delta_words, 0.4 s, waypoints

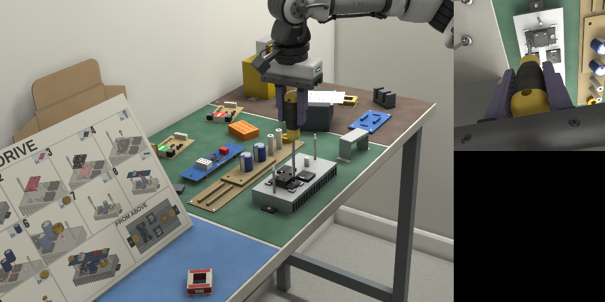R 94 498 1094, -1 100 0, -83 -1 55, 31. Base. Camera 697, -3 46 89, 100 7 0

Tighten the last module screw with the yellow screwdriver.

R left 2 down 4 away 3 tipnear 1 cw 54 close 9
